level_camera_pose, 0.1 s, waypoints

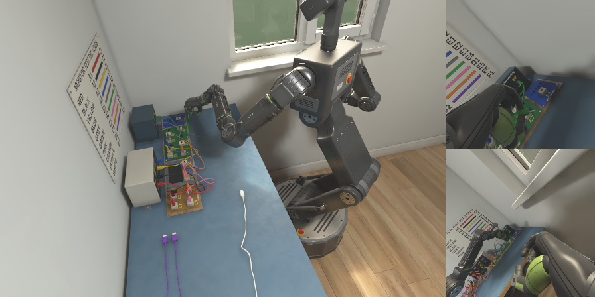R 255 768 1336, -67 9 -74, -74 1 67, 9, tips 18 30 106, 18 64 108, 7 44 74, -10 40 66, -21 39 60. L -246 801 1250, -33 95 3, 92 32 -24, 1, tips 17 -35 106, 22 -56 108, 7 -46 62, -10 -43 56, -22 -42 51. Base. Camera 898, -6 65 76, 100 9 0
R564692584433509426426501567009t500500500i500500500m500500500r500500500l500500500 L439700563467595503592532476001t500500500i500500500m500500500r500500500l500500500 B500500500

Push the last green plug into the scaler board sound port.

Rt500499500r500500501l500500499 L433699559461592496582532453000t501489495i499512492m500500499
